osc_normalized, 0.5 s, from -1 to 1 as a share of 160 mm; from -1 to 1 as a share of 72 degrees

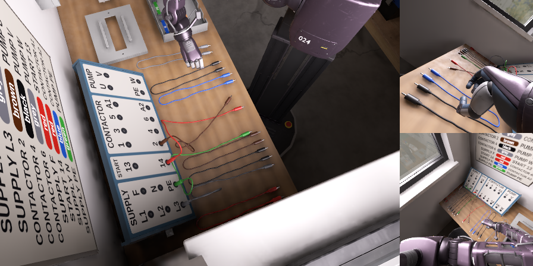R 216 -335 92, -8 19 -98, 65 75 9, 11, tips 14 23 91, 14 56 91, 5 36 62, -9 33 56, -18 33 50. Base. Camera 760 -109 958, -32 -11 -94, -43 90 4

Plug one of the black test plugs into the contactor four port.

[-0.195, 0.217, -0.159, 0.077, 0.267, -0.167, 0.73, 0.000, 0.000, 0.000, 0.000, 0.000, 0.000, 0.000, 0.000, 0.000, 0.000, 0.000, 0.000, 0.000, 0.000, 0.000, 0.000, 0.000, 0.000]
